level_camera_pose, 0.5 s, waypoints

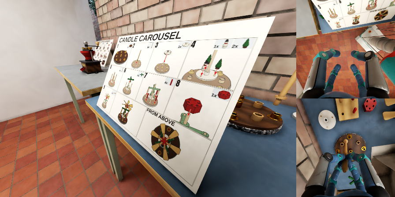R 414 -28 276, 0 100 -1, -99 0 14, 6, tips 0 -11 121, 9 0 121, 0 9 121, -10 0 121. L -213 -92 192, 2 99 17, 99 0 -14, 40, tips 0 27 123, 27 0 123, 0 -27 123, -27 0 123. Base. Head 8 27. Camera 1004, 0 46 89, 100 0 0
R603493319500600499401500514006t500500500i500500500m500500500r500500500 L447477298502599517599500486040t500500500i500500500m500500500r500500500 B500500500 E500500

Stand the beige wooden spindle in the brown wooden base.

R585492329501600499401501514000t500514491i480500486m500481487r521500486 Lt500500501
